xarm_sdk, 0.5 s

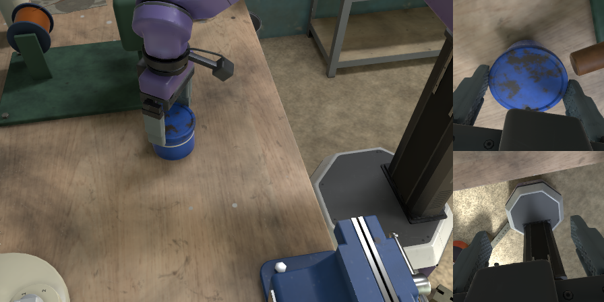R 424 -12 284, 0 0 -100, 0 -100 0, 94. L 660 204 71, 7 -5 -100, -52 -85 1, 88. Camera 645 738 601, -10 -64 -76, -99 17 -1
right.set_servo_cartesian([423.7, -12.2, 284.4, -180.0, 0.0, 0.0])
right.set_gripper_position(850)
left.set_servo_cartesian([660.5, 204.4, 71.3, 179.7, -4.9, -31.6])
left.set_gripper_position(799)

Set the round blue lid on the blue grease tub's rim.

right.set_servo_cartesian([423.8, -12.4, 284.4, -180.0, 0.0, 0.0])
left.set_servo_cartesian([662.8, 203.8, 66.9, 179.6, 0.0, -31.6])
left.set_gripper_position(709)
